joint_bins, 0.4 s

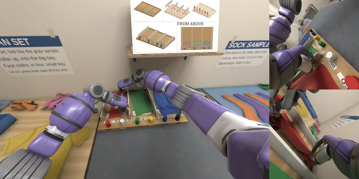R joints 91 36 -56 54 99 -51 -81, 708 -217 76, 44 2 -90, 30 94 17, 0, tips 20 44 122, 23 58 123, 5 45 124, -10 44 55. L joints 86 2 -55 69 72 -72 -67, 541 -146 68, 28 -12 -95, 37 93 0, 0, tips 17 -49 121, 23 -63 124, 5 -56 124, -11 -44 55. Torso joints 400. Base. Head -28 36. Camera 174 -41 496, 71 -38 -59, -47 -88 0

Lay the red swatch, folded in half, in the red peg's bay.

129 128 122 130 119 131 136 0 128 128 128 128 128 128 128 128 128 128 128 128 125 127 127 125 126 132 125 0 128 128 128 128 128 128 128 128 128 128 128 128 128 128 128 128 128 128
